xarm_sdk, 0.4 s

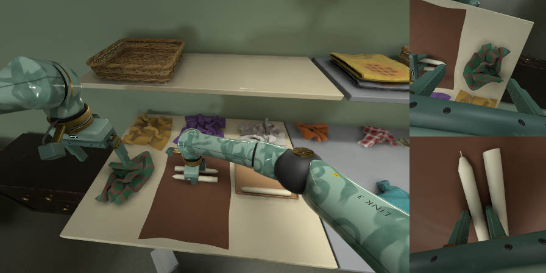R 458 81 834, 0 0 -100, 100 1 0, 30. L 361 297 1065, 1 0 -100, 1 100 0, 110. Base. Head 6 46. Camera 136 8 1406, 69 7 -72, 10 -100 0
right.set_servo_cartesian([457.9, 80.9, 833.7, -179.9, 0.0, 90.8])
right.set_gripper_position(228)
left.set_servo_cartesian([360.8, 297.2, 1065.1, 179.9, 0.5, 179.6])
left.set_gripper_position(850)
base.move(0.0, 0.0, 0.0)
head.move(5.6, 45.8)

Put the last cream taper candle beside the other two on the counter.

right.set_servo_cartesian([457.8, 80.1, 838.2, -179.9, 0.0, 90.8])
left.set_servo_cartesian([361.2, 297.1, 1064.9, 179.9, 0.5, 179.6])
base.move(-0.1, 0.0, 0.0)
